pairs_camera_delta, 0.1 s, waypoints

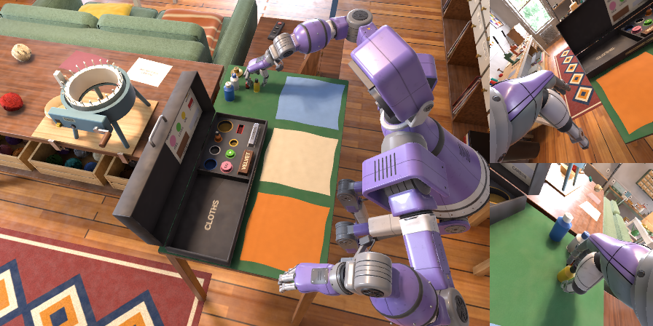R 50 -335 1469, 4 54 84, -97 -17 16, 37, tips 15 21 124, 24 73 126, 6 73 126, -10 40 66. L 155 295 859, 4 54 84, 98 13 -13, 96, tips 15 12 123, 21 -106 124, 4 -106 125, -13 -107 122. Base. Camera 1096, -4 -54 -84

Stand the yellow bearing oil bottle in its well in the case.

R: position x=+0 y=+0 z=+0 grip=-12 thumb thumb_x=+0 thumb_y=+5 thumb_z=+0 index index_x=+0 index_y=-8 index_z=+0 middle middle_x=+0 middle_y=-6 middle_z=+0 ring ring_x=+0 ring_y=+0 ring_z=+0 | base forward=+1 left=+1 turn_left=+0.0
